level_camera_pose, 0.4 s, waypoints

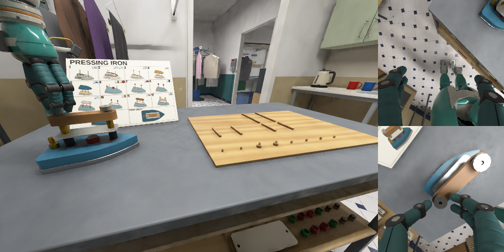R -308 68 284, -4 100 1, 92 4 -39, 35, tips 0 -26 145, 12 25 147, -12 26 146. L -277 -95 -71, 0 100 0, 62 0 78, 126, tips 0 75 145, 12 -74 147, -12 -74 147. Base. Head -52 23. Camera 213, 0 39 92, 100 0 0
R423517321496600501592504461035t500500500i500500500m500500500 L431476232500600500562500578126t500500500i500500500m500500500 B500500500 E500500

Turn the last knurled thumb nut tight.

R423517321496600502588503547034 E501500
